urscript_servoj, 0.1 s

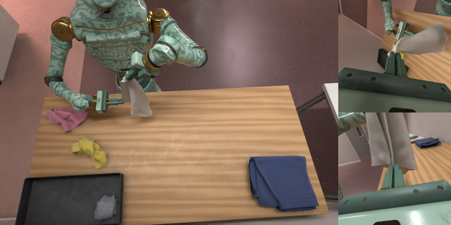R joints 40 35 -42 113 -81 49 -72, 443 2 205, 5 100 -4, 100 -5 1, 3. L joints 103 33 -44 90 157 -119 -70, 466 95 464, -3 -71 -70, 2 70 -71, 3. Torso joints 282. Base. Camera 882 211 1108, -36 3 -93, 10 99 0
servoj([0.6997, 0.6073, -0.7247, 1.9646, -1.4065, 0.8609, -1.2578]) # right
rq_move(249) # right
servoj([1.7965, 0.5786, -0.7675, 1.5787, 2.7438, -2.0796, -1.2239]) # left
rq_move(248) # left
set_torso([0.282])
set_base([0.000, 0.000, 0.0000])

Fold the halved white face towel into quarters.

servoj([0.7205, 0.6287, -0.7331, 1.9806, -1.4251, 0.8632, -1.2169]) # right
rq_move(253) # right
servoj([1.8026, 0.5978, -0.7738, 1.6170, 2.7141, -2.0570, -1.1828]) # left
rq_move(255) # left
